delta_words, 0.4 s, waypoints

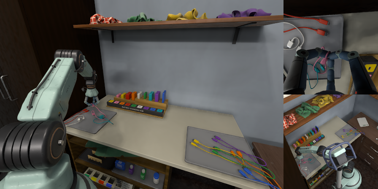R -392 488 915, -6 100 3, 81 3 59, 3, tips 0 -13 132, 2 2 133, -10 6 131. Base. Camera 551, 0 40 92, 100 0 0

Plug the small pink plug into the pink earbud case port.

R right 27 up 33 away 23 tipaway 17 cw 9 tipleft 14 close 3t500505497i493495494m505497497 B500500500
